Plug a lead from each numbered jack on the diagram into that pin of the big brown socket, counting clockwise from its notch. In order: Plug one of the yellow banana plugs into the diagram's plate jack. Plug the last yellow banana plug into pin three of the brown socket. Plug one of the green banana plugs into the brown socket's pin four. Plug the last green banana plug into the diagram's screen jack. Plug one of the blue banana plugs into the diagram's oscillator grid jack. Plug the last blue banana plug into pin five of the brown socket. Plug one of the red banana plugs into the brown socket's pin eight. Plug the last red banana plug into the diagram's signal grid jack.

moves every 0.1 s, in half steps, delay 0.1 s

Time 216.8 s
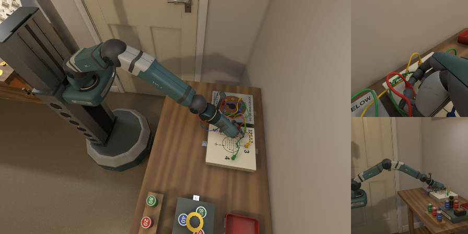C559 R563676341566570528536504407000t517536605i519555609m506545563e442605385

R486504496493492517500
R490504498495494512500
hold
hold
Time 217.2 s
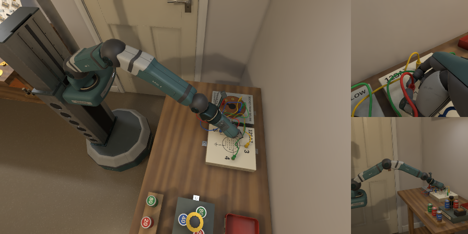C559 R561677340558576529540504408000t517536605i519555609m506545563e442605384

R497502499t503519489i505479484
R501500497t502513493i503485489m500499502
Rt501502499i500499496m500500506
R497500499502502499500t500493502i499510499m500499510
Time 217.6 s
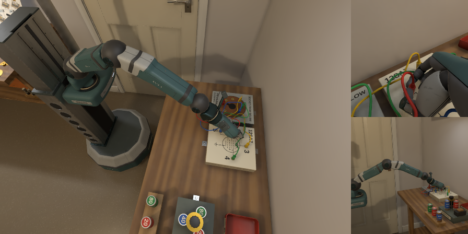C559 R562677340558577529540504408000t517536605i519555609m506545564e442606384

R495498498503504496500t500491502i498512499m500497506
R493498499503504494500t500491502i499511500m500499504
R495500498503506494500t500496500i499504500m500500502
R495500498503504494500t500499500m500501502
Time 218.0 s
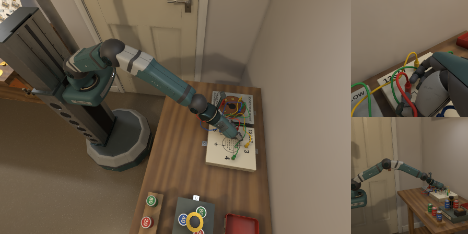C559 R560677339561574529538505408013t517527607i517567608m506543572e441605384

R497500499502504495500t500501500i500499500
Ri500499500
R500500500500500500500m500500501
hold
Rt500504500i501495500
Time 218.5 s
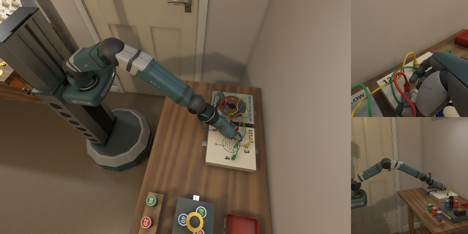C559 R560676339563572528536505407012t518528607i517566608m506543574e441604384

R503502501
R505502502t500504499i500495500
R505502502i500495500
Rt500502500i500495500
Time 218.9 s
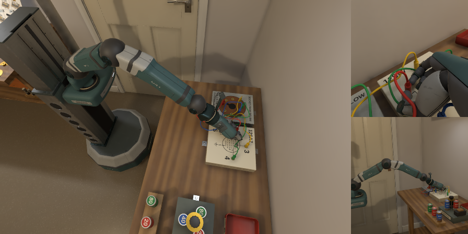C559 R561677339563572528536505407006t518532606i518561608m506543574e441604384

Rt500502500i501495500
Rt500503500i501495500
Rt501503498i501496498
Rt502513493i503487492m500500497
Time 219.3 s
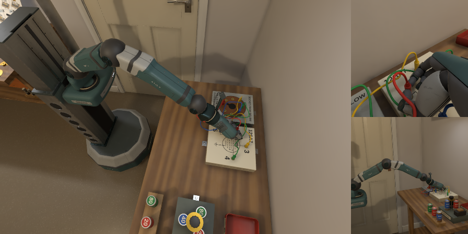C559 R561677339563572529536505407002t517533607i519557609m506543574e441605384

Rt503522486i505479484
Rt503525484i505477482m500500497
Ri506476482m500500497
Ri506476481m500500497
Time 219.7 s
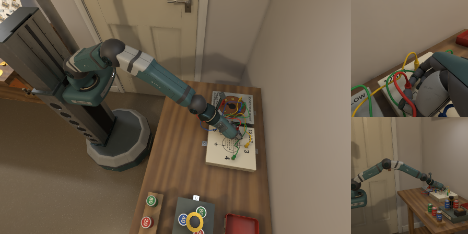C559 R561677339563572528536505407000t518535606i519557609m507543571e441605384

Rm500500497
Rt504525483i506475480m500500497
R499504503
R498506505m500500497
R501508506
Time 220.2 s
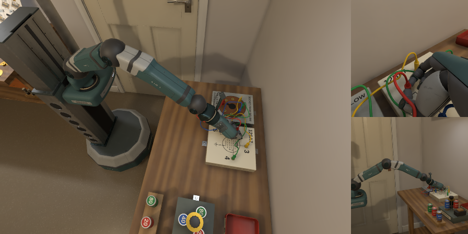C559 R561677339563572528536505407000t518535607i518557609m507543567e441605384

R501510506501498502500t504525482m500500497
R499514507
R497516506
R496518505501500502500m500501499
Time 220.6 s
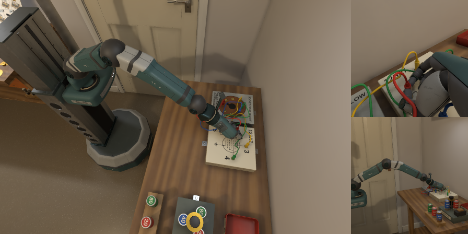C559 R561677340563572528537504407000t518535607i519557609m507544564e442605384

R495520503
R496524502
R501524502
R504520503
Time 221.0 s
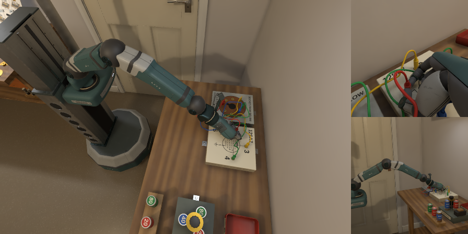C559 R561679339563572528537504407000t519536606i519557610m507544563e442605384

R505520504
R504522507
R503522510
R501520511
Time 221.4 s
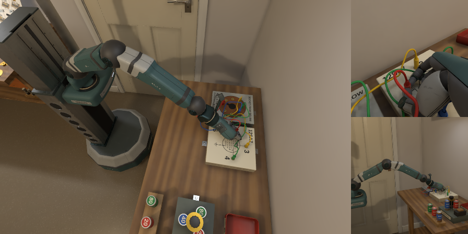C559 R561679339563572528537504407000t519536606i519557609m507544563e442606384

R498520510
R498520508
R497520506
R498520505
R501520506
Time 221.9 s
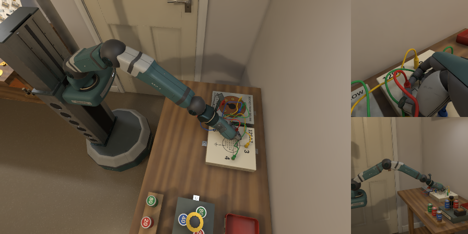C559 R561679340564572528537504407000t519536606i519557610m507544563e442605384

hold
hold
R500514504t503525484i506474480m500501500
R501506502t502515500i502483497m500500502
R499502503t500487518i497516517m500499507
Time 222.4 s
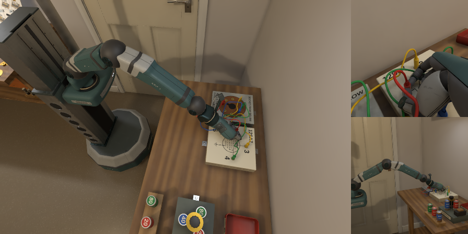C559 R561679339563572528537504407000t519536608i519557611m507545563e442605384

R498500501t494457517i497543515m500499507
R498500501t496453510i497551506m500500506
R494496497501502502500i499544495m500500506
R494494492t500484496i499526490
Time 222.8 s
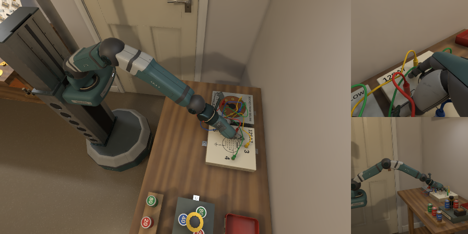C559 R560678340563573528537505407060t515496625i516599626m507544571e441604384

R492486493500502500500t500491497i499514493
R491484491500502500500t500493498i499508496
R490482485502504499500i500506497
R483476484504506503500i500498501
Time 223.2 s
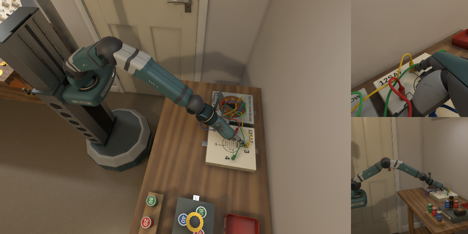C559 R558675337563572528535505406080t515484622i515613620m507544574e440602384

R475466484508506507500t500503501i500494503
R468458483512508510500t500504502i500494503
R461454482512510510500i500495502
R458454486512510510500t500502501
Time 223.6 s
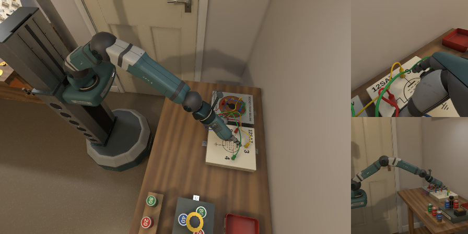C559 R552667334561574529529513405074t515487623i515607623m507544574e436598384

R459456488513510511500
R460456489513510511500
R459456488513510511500
R458456493512510510500
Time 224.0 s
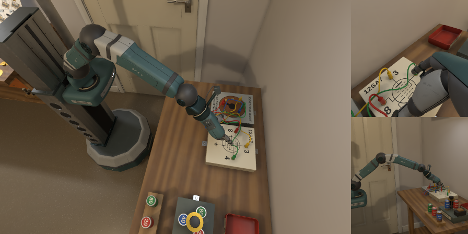C559 R543658331558575531520523405072t515488623i515605624m507544574e430591384

R459458499512510510500
R460460501513510511500
R459460499513510511500
R458460502513510511500
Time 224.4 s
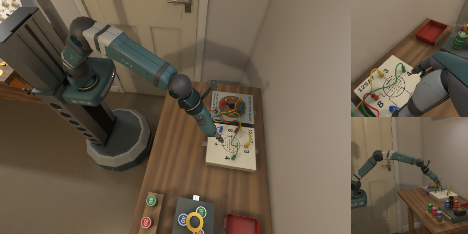C559 R534649331555576533511533406072t515488623i515605624m507544574e425585385

R456460507513510511500
R459460508512510510500
R459462508510508510500
R457464509511508512500
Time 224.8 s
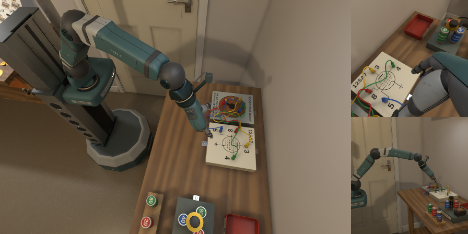C559 R525640333552577536501542409072t515488623i515605624m507544574e420581387

R456464510513510511500
R457468509510510510500
R459474508509510509500
R467484506508508507500
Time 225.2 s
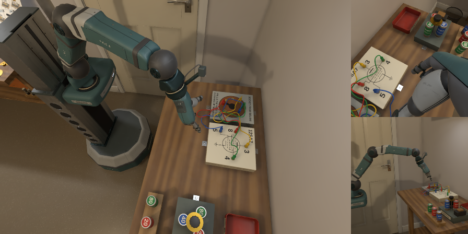C559 R516633335549578538491548413072t515488623i515605624m507544574e415577389

R478492505506504506500
R488498504
R496500502501500502500
hold
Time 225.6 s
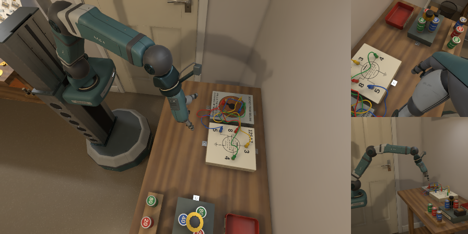C559 R511632336548579539487551415072t515488623i515605624m507544574e413575390

hold
hold
hold
hold
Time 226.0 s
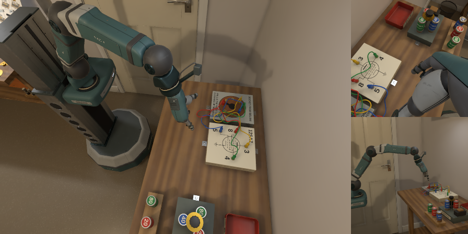C559 R511632336548579539486551415072t515488623i515605624m507544574e413575390

hold
hold
hold
hold
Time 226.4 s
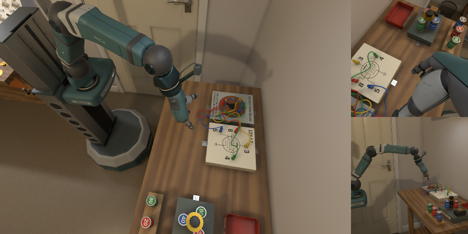C559 R511632336548579539486551415072t515488623i515605624m507544574e413575390

done
